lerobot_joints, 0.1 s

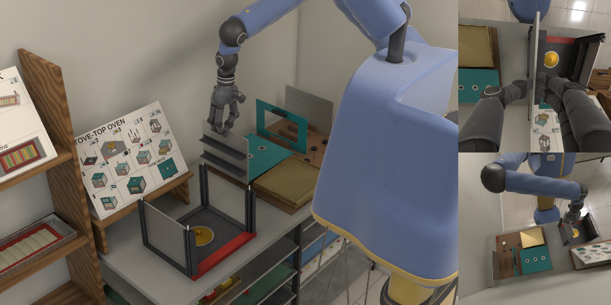R joints 112 24 -111 115 -66 13 91, 663 3 414, 0 9 -100, 0 100 9, 0, tips 0 -12 176, 15 7 177, -15 8 177. Torso joints 907. Base. Camera -581 1253 1440, 59 -60 -54, -72 -69 -2
{"j1.pos": 111.8, "j2.pos": 23.7, "j3.pos": -110.7, "j4.pos": 115.0, "j5.pos": -65.9, "j6.pos": 12.9, "j7.pos": 91.3, "grip.pos": 0, "thumb_x.pos": 0.0, "thumb_y.pos": -12.4, "thumb_z.pos": 175.6, "index_x.pos": 15.2, "index_y.pos": 7.4, "index_z.pos": 177.3, "middle_x.pos": -15.2, "middle_y.pos": 7.7, "middle_z.pos": 176.7, "t1.pos": 907.0, "forward.pos": 0.0, "left.pos": 0.0, "turn_left.pos": 0.0}

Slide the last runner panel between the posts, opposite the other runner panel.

{"j1.pos": 111.0, "j2.pos": 23.6, "j3.pos": -111.0, "j4.pos": 114.5, "j5.pos": -65.7, "j6.pos": 12.6, "j7.pos": 90.9, "grip.pos": 0, "thumb_x.pos": 0.0, "thumb_y.pos": 15.2, "thumb_z.pos": 160.3, "index_x.pos": 15.2, "index_y.pos": -14.2, "index_z.pos": 166.1, "middle_x.pos": -15.2, "middle_y.pos": -11.9, "middle_z.pos": 166.8, "t1.pos": 907.1, "forward.pos": 0.0, "left.pos": 0.0, "turn_left.pos": 0.0}
